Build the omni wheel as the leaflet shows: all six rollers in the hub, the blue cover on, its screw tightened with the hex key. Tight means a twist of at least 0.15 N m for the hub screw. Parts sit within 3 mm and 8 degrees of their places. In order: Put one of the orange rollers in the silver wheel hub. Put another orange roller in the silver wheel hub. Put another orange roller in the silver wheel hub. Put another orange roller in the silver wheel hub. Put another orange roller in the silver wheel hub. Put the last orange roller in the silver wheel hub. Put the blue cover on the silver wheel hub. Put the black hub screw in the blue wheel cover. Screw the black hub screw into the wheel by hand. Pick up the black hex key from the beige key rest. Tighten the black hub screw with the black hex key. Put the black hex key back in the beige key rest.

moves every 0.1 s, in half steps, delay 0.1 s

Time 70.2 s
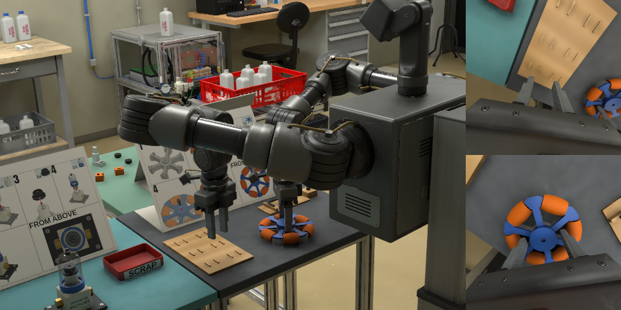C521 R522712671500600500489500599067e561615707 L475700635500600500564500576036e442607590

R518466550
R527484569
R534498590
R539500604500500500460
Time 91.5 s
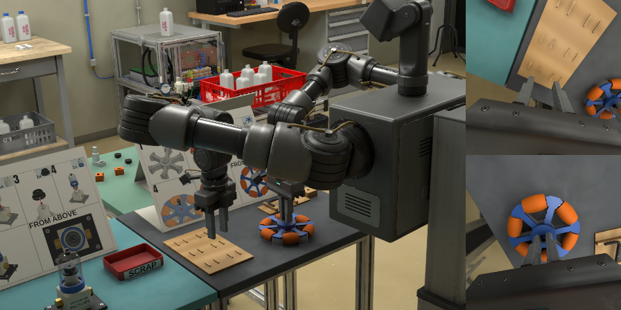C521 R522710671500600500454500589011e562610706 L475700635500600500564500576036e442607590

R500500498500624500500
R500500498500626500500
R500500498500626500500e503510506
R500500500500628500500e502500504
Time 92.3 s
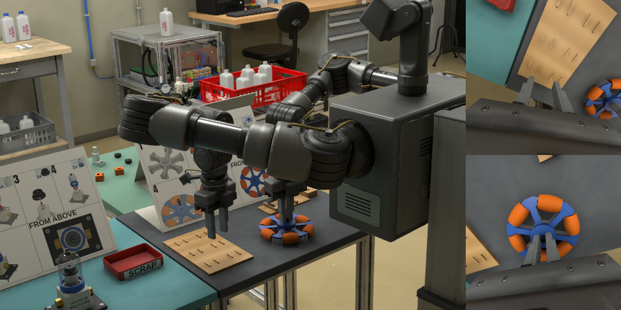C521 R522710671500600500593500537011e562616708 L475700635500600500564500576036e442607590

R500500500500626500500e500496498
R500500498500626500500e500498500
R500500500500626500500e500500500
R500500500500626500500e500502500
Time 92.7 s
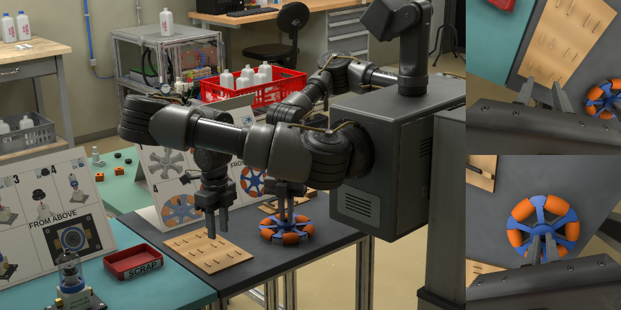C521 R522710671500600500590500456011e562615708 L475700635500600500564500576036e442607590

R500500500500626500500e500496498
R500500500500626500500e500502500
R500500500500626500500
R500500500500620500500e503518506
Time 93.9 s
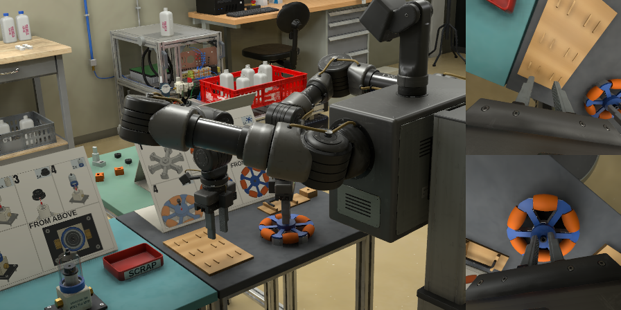C521 R522710671500600500486500401019e563618709 L475700635500600500564500576036e442607590

R500500500500382500500e495470489
R500500500500376500500
R500500500500374500500
R500498500500374500500
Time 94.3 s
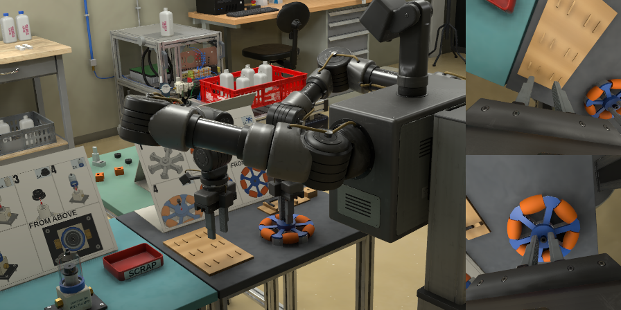C521 R522710671500600500557500418019e562613707 L475700635500600500564500577036e442608590

R500500500500374502500
R500498500500374502500e496470488
R502500500500374500500
R500498500500374500500e494466481
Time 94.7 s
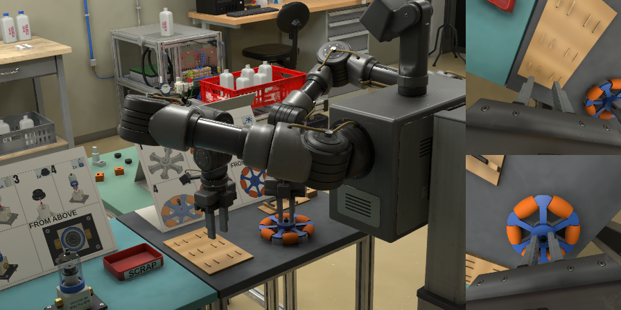C521 R522710671500600500599500488019e561609706 L475700635500600500564500576036e442607590

R500500498500374500500
R500498500500374500500
R502500500500374500500
R500500502500374500500e499490496
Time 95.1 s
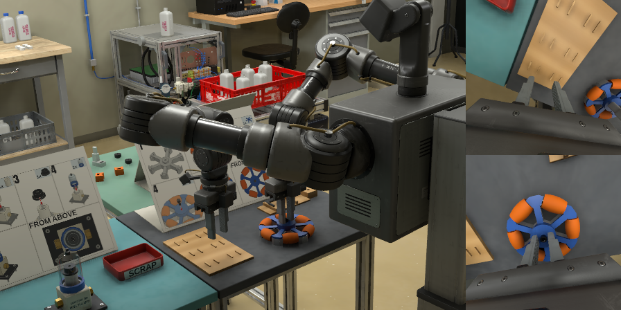C521 R522710671500600500575500566019e560603702 L475700635500600500564500576036e442607590

R500500500500376500500
R500500500500376500500e503502506
R500500500500374500500
R500500500500374500500e503504506
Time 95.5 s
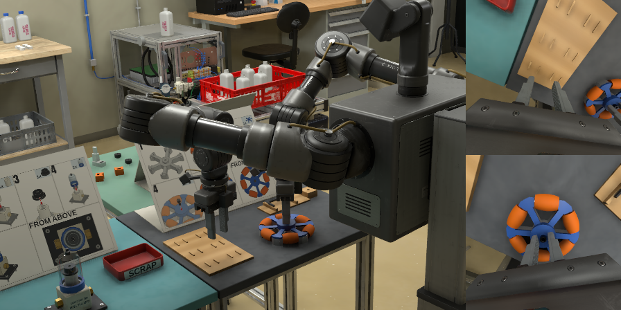C521 R522710671500600500502500600019e560601701 L475700635500600500564500576036e442607590

R500498502500372500500
R500500498500372500500e503504506
R500500500500374500500
R500500498500376500500e503504506
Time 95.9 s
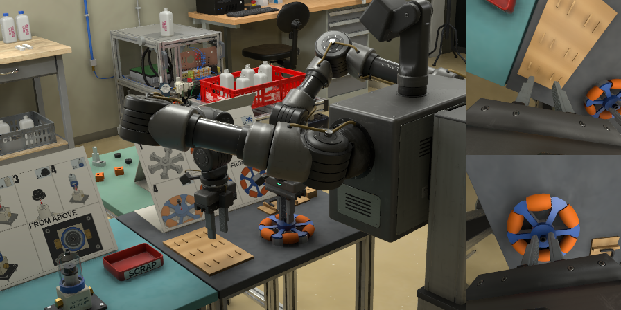C521 R522710671500600500427500568019e560601701 L475700635500600500564500576036e442607590

R500498502500374500500
R502500500500374500500e501508504
R502500502500372500500
R500500498500382500500
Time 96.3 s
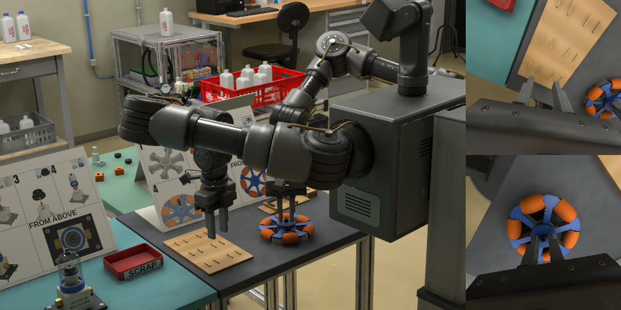C521 R522710671500600500400500492019e560601701 L475700635500600500564500576036e442607590

R500500500500420500500
R500500498500462500500
hold
hold
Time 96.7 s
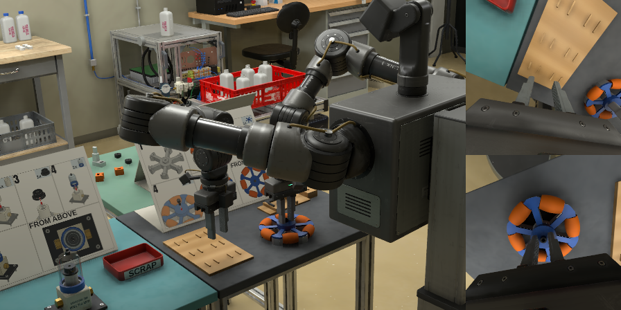C521 R522710670500600500414500448019e559600700 L475700635500600500564500576036e442607590

hold
R500500500500502500481
hold
hold
hold
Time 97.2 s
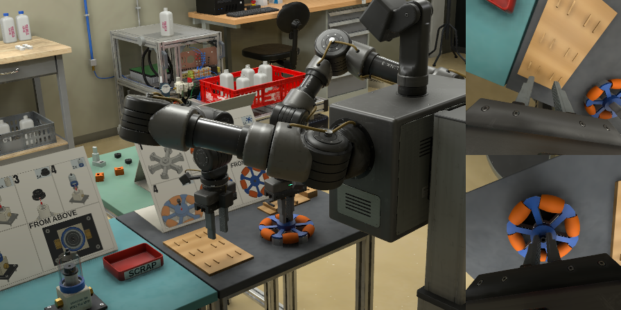C521 R522710671500600500414500449012e559600700 L475700635500600500564500576036e442607590

R500500500500524500500
R500500500500568500500
R500500500500608500500
R500500500500622500500
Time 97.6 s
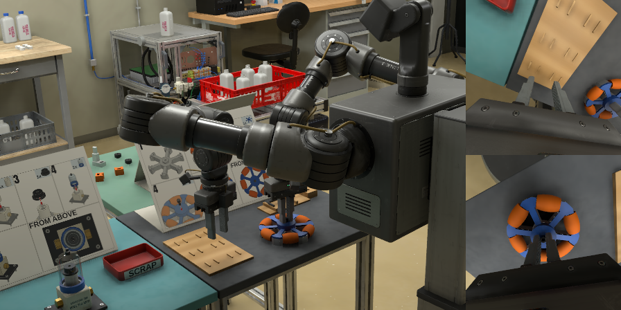C521 R522710671500600500406500465011e560601700 L475700635500600500564500576036e442607590

R500500500500626500500
R500500500498626500500
R500500500498626500500
R502500500500626500500
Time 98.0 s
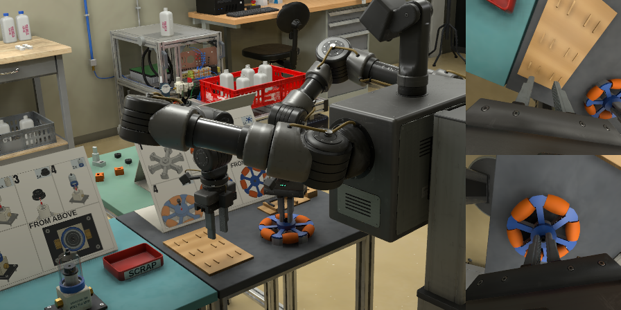C521 R522710671500600500410500544011e561607704 L475700635500600500564500576036e442607590

R502500500500626500500
R502500498500626500500
R500500498500628500500e503526510
R500500498500626500500
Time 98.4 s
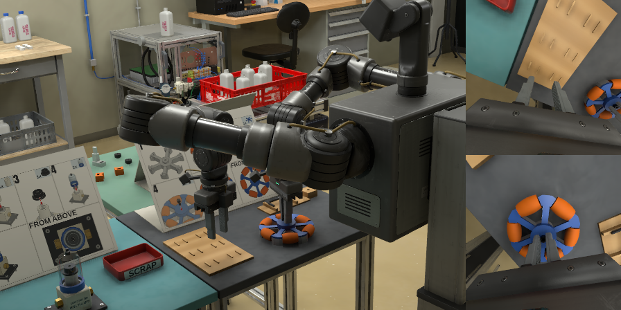C521 R522710671500600500473500596011e562613707 L475700635500600500564500576036e442607590

R500500498500626500500e503522508
R500500498500628500500e500504500
R500500498500626500500
R500500498500624500500e500494500
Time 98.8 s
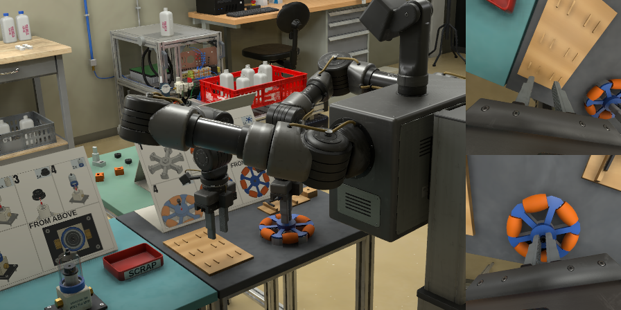C521 R522710671500600500554500584011e562616709 L475700635500600500564500576036e442607590

R500500500500626500500e500496500
R500500500500626500500
R500500500500628500500e500498500
R500500500500626500500
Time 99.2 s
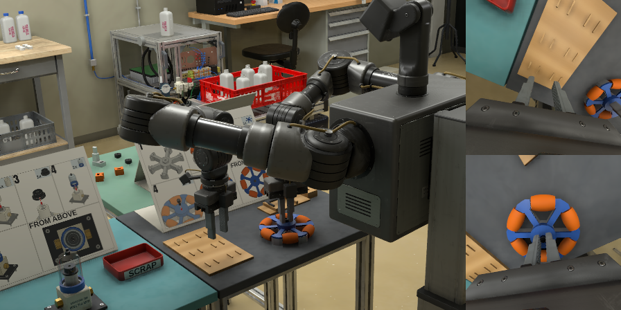C521 R522710671500600500599500517011e562616708 L475700635500600500564500576036e442607590

R500500500500626500500e497488494
R500500500500626500500
R500500500500626500500e500502500
R500500500500624500500e500498500
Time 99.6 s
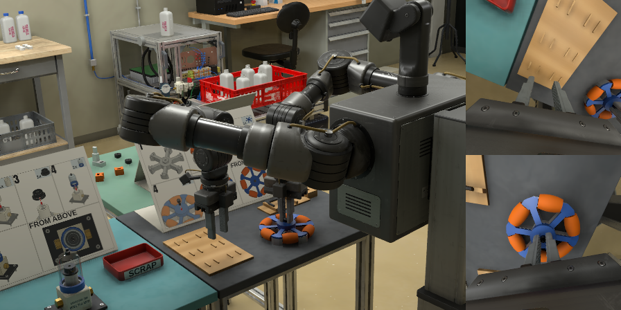C521 R522710671500600500578500438011e562616708 L475700635500600500564500576036e442608590

R500500500500626500500
R500500498500626500500e503510506
R500500500500602500500
R500500498500558500500
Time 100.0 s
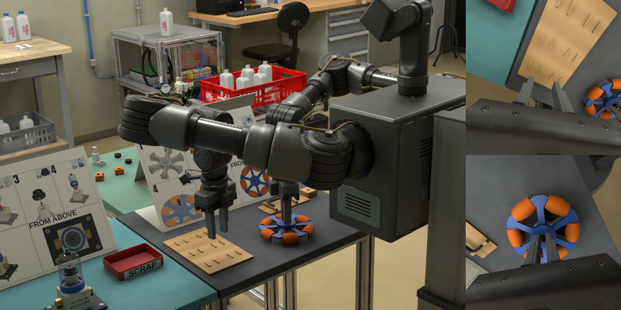C521 R522710671500600500508500400011e562617709 L475700635500600500564500577036e442607590

R500500500500518500514
R500500500500502500508
hold
hold
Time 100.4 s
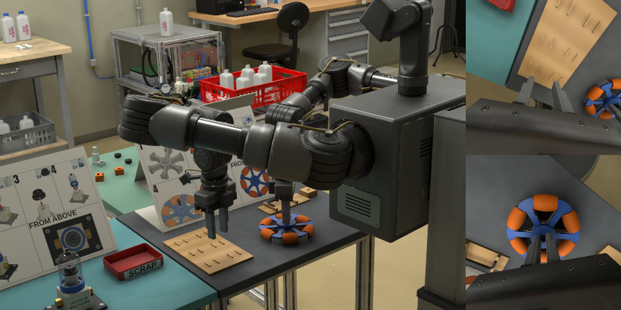C521 R522710671500600500482500402017e563618709 L475700635500600500564500576036e442607590

R502500500500474500500
R502500498500430500500
R500500498500394500500
R500498500500378500500e495470489
